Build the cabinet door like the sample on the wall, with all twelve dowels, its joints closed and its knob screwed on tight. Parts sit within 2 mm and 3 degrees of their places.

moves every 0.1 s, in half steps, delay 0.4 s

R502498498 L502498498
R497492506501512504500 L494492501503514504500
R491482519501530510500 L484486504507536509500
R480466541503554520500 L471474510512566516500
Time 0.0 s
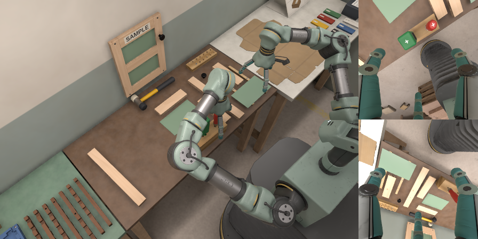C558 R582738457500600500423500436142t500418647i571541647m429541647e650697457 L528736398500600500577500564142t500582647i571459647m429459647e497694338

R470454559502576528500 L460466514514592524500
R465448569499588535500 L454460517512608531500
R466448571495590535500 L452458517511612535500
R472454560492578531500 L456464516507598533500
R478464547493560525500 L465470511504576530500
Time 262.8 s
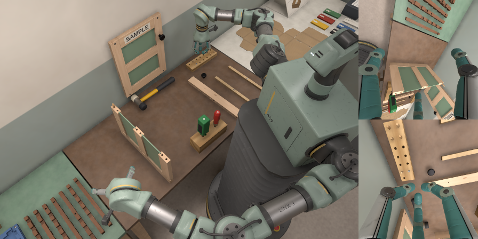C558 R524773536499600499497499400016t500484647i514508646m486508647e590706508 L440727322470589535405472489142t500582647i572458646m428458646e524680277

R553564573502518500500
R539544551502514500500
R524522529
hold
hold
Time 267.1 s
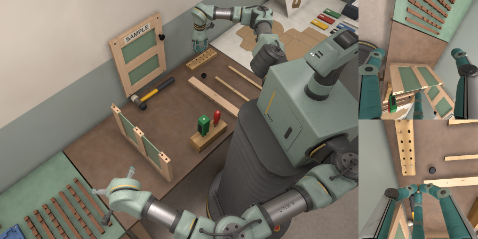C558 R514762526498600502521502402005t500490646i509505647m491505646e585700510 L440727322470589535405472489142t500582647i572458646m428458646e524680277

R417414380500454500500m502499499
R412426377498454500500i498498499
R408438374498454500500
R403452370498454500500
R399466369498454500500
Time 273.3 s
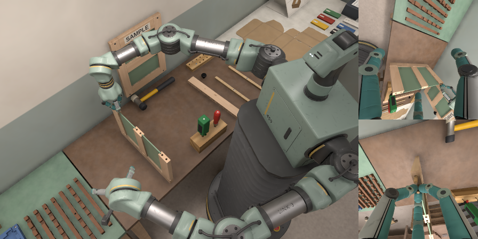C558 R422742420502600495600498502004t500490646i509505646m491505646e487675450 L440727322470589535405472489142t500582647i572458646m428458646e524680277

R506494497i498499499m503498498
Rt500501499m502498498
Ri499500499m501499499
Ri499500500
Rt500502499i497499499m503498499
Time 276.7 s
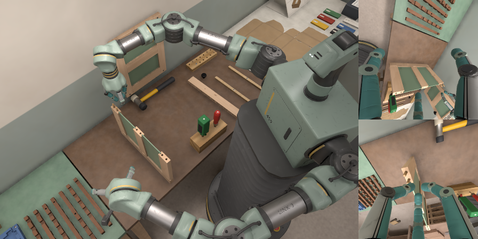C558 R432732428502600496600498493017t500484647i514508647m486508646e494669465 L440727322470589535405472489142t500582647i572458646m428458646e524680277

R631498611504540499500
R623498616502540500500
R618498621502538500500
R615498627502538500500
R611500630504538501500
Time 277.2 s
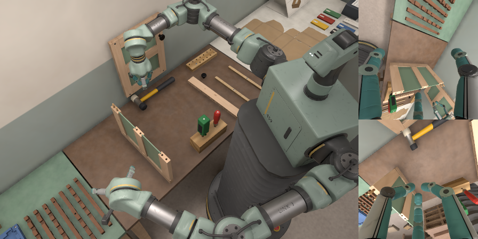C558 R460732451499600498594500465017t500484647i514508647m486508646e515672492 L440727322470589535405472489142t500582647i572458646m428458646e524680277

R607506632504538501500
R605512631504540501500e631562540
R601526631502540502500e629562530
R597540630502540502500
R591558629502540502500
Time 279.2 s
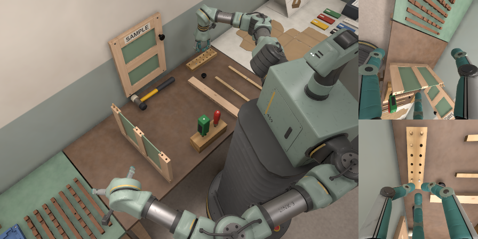C558 R524780549494600505517506402017t500484647i514508647m486508646e586712507 L440727322470589535405472489142t500582647i572458646m428458646e524680277

R521524533
hold
hold
hold
hold
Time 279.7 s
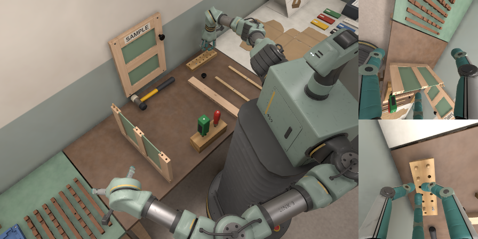C558 R534794565493600507498507400017t500484647i514508647m486508646e578717505 L440727323470589535405472489142t500582647i572458646m428458646e524680277

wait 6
R502496498
hold
hold
R504512497500502502500
R506526497
R508536497e476528487
R506536497t500504500i496498500m503498500
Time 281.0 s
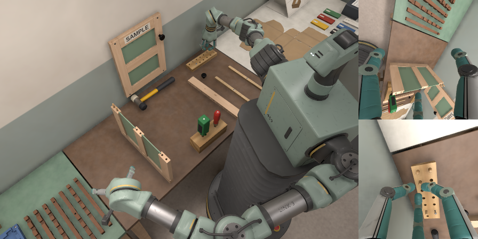C558 R534794566493599507498507400017t500484647i514508647m486508646e578717505 L440727322470589535405472489142t500582647i572458646m428458646e524680277

R504524497t500505500i495498500m504498500
Rt500505500m504497500
R502502498t500502499i497498498m502498499
Rt500507497i491495495m509495495
Rt500508496i490494494m510494494
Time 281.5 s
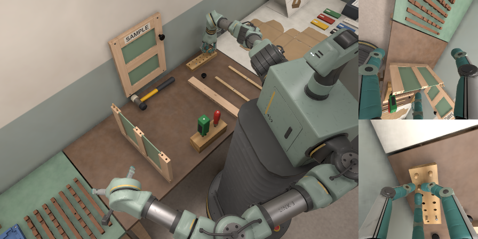C558 R534801565492599507497507400010t500487647i511506647m488507647e575721503 L440727322470589535405472489142t500582647i572458646m428458646e524680277

R502494498t500509496i488493494m512494494
R502476498t500509495i488493493m512493493
R501454496
R499428490500498500500t500508496i489494494m511494494
R495410477500496500500i490494494m510494494
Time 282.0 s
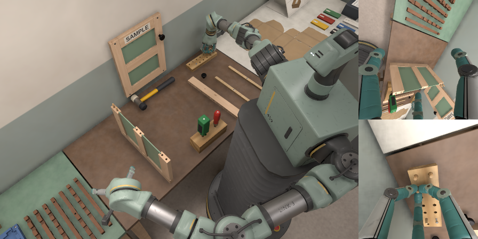C558 R534801565492599507497507400003t500490646i507504645m491505645e574722503 L440727322470589535405472489142t500582647i572458646m428458646e524680277

R480406446500486498500t500507497m509494495
R465408412500478498500i491495495m509495495e562466508
R454410385500470498500t500507497i492495495e555468504
R448410372500466498500t500506497i492496496m508496496e539466507
R443408367498464498500i493496496m507496496e522458511
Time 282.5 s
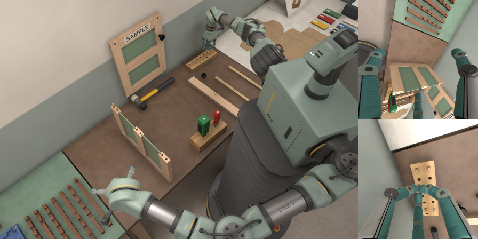C558 R533789563492599508499508400003t500490646i507504646m491505646e583716506 L440727322470589535405472489142t500582647i572458646m428458646e524680277

R442408363497464496500t500505497i494497496e504456514
R442408363497464496500m506496497e490456516
R442406363498464498500t500504498i494497497e476456517
R442406363498462498500t500505497i493496496e462454519
R442406363498462498500t500506497i492495495m508495495e448456519
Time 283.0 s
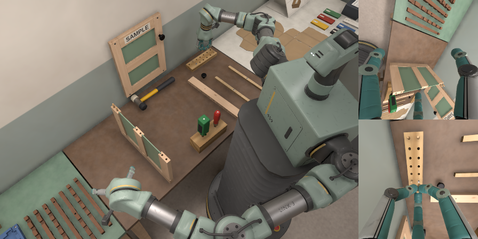C558 R521769536493600506523507403004t500490646i507504646m491505646e591708507 L440727322470589535405472489142t500582647i572458646m428458646e524680277

R442408363498464498500e434456519
R442408363500464498500e420458517
R442414361500464498500t500507497i491495495m509495495
R440420359498462498500
R437432355498462498500
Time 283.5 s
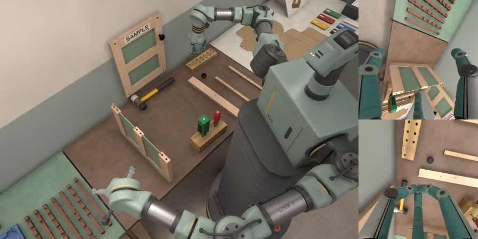C558 R510753512493600504545507411003t500490646i507504645m491505646e585700510 L440727322470589535405472489142t500582647i572458646m428458646e524680277

R433442352498462498500
R430456348498464500500
R428470346498464500500i492496496m508496496
R426480347498464500500
R424488347498464500500t500506497i493496496m507496496
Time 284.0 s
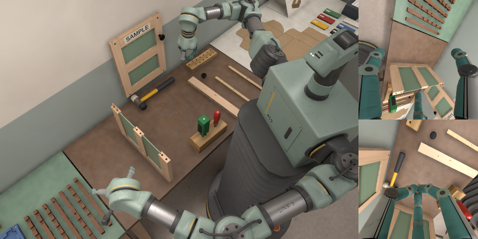C558 R497738484493600502566506425003t500490646i507504645m491505646e565691512 L440727322470589535405472489142t500582647i572458646m428458646e524680277

R422494347498464500500t500505497e345424431
R420496348498464500500m506496496e345428415
R418496348498464500500t500505498i494496497m506496497
R416496350498464500500i493496496
R414498350498464500500t500506497i492496496m508495496
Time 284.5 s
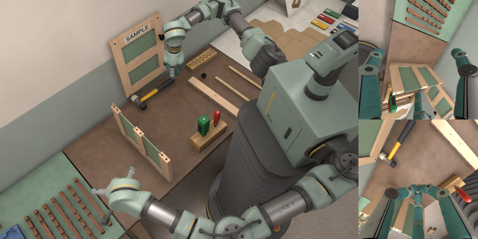C558 R480735451494600500584505446003t500490646i507504646m491505646e535678505 L440727322470589535405472489142t500582647i572458646m428458646e524680277

R411498353498464502500i493496496m507495496
R409496353498464502500t500505497i494496496m506496496
R407496357498464502500t500504498i494497497m506497497
R412496365498464502500
R420500378498466502500t500505497i494497496m506496496
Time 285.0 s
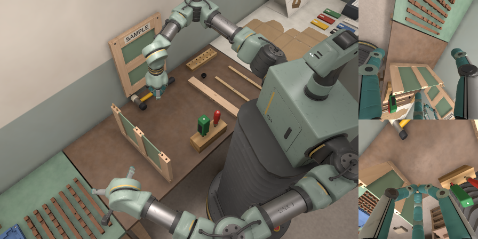C558 R462735422494600498595505468003t500490646i507504646m491505646e508667484 L440727322470589535405472489142t500582647i572458646m428458646e524680277

R441510409498476502500i493496496m507496496
R463520440
R484520472t500507497i492495496m508496496
R496512488t500508496i491495494m510495494
Ri490494494m510494494
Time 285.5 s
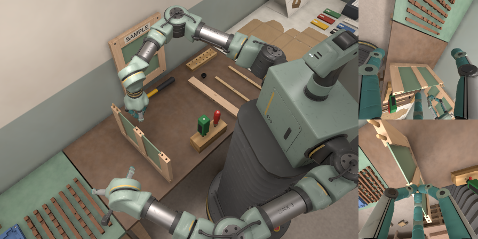C558 R447735399495600496599505488004t500490646i507504646m491505646e491666459 L440727322470589535405472489142t500582647i572458646m428458646e524680277

hold
Rt500507497i491495495m509494495
Rm509495495
hold
Ri492495495
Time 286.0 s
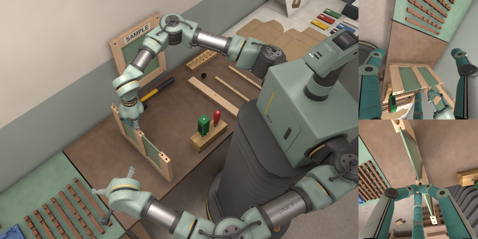C558 R445738396494600495599505490003t500490646i507504645m491505646e489668455 L440727322470589535405472489142t500582647i572458646m428458646e524680277

Rt500506497m508495496
Ri493496496m507496496
hold
hold
R508502497498498500500t500505497i494496496
R512510496m506496496
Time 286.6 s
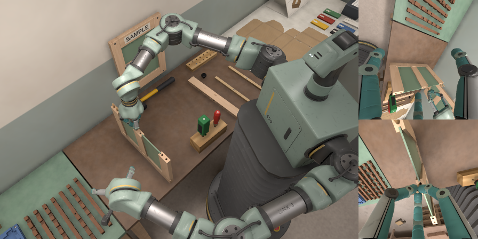C558 R445738395494600495599505490003t500490646i507504646m491505646e489668455 L440727322470589535405472489142t500582647i572458646m428458646e524680277

R512516496496498501500m506496497
R508518497498498502500t500506497i493496496m507496496
R506518497t500508497i491495495m509495495
R504516497t500508496i490495494m510494494
R504510499500500500500
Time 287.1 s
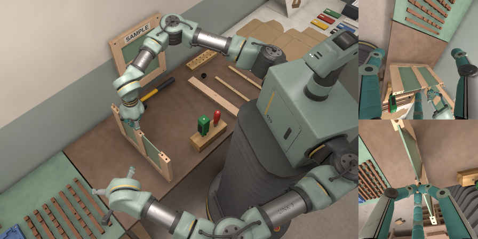C558 R445739395494600494599505491004t500490646i507504645m491505646e489669456 L440727322470589535405472489142t500582647i572458646m428458646e524680277

Ri491495494m509495495
hold
hold
hold
Rt500508496i490494494m510494494
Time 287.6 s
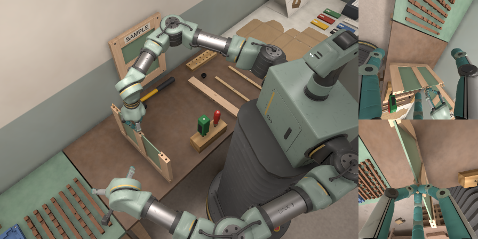C558 R446742395493600494599506491003t500490645i507504645m491505645e489671456 L440726322470589535405472489142t500582647i572458646m428458646e524680277

Rm511493494
hold
Ri489494494
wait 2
Rt500504498i495497497m505497497
Rt500501500i500500499m501500500
Rt500499500i501501500m499501500
Rt500497500i502501500m498501500
Rt500497500i503501500m497501500
Rt500497500i502501500
hold
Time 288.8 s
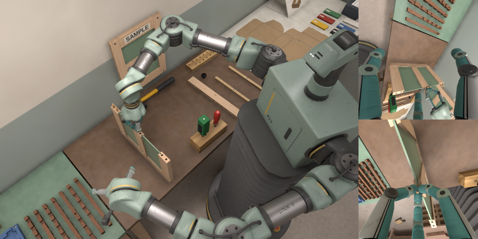C558 R446742395494600494599506491004t500489646i508505645m490505646e489671456 L440727322470589535405472489142t500582647i572458646m428458646e524680277

Ri502501501m499501500
R504484497t500498500i503502501
R502462498m499501501e498474488
R505442503t500498501e503464495
R512432511500502500500i502501501m499501501
R528442528500508500500
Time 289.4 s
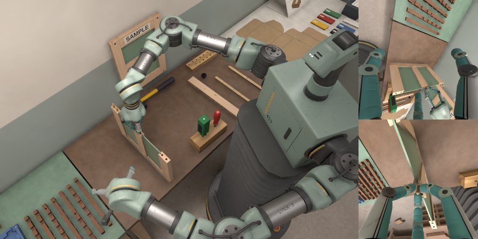C558 R446743395494600494599506491012t500485646i512507646m487507646e489671456 L440727322470589535405472489142t500582647i572458646m428458646e524680277

R543460550500518498500
R563478578500526498500
R581490604499534496500
R596496620499538496500
R603496629499542496500
